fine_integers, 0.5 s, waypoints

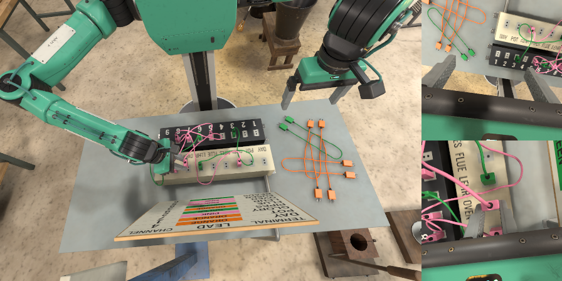R 569 -87 144, 2 49 -87, 100 -2 1, 24. L 545 278 416, 0 0 -100, 0 -100 0, 110. Camera 818 36 818, -44 -2 -90, 9 99 -7
56868,-8734,14389,-19589,-19164,-5187,2376,54460,27788,41614,31407,8,-38,11000

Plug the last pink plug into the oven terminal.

56868,-8736,12189,-19589,-19157,-5185,0,54501,27820,41584,31413,5,-18,11000
